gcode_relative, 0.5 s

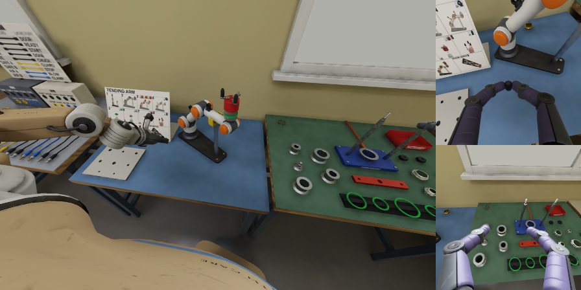R 530 -340 448, 85 15 -51, 17 -99 0, 66, tips 0 -42 146, 0 41 147. L 411 450 207, 67 12 -73, 10 -99 -7, 9, tips 0 13 146, 0 -12 147. Base. Head 24 47. Camera 90 33 662, 62 28 -73, 41 -91 0

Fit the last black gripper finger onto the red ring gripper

T1 G91 G1 X0.0 Y0.0 Z0.0 A0.0 B0.0 C0.0 S66.4
T2 G91 G1 X54.4 Y-57.6 Z84.7 A0.9 B-0.4 C-12.3 S0.0
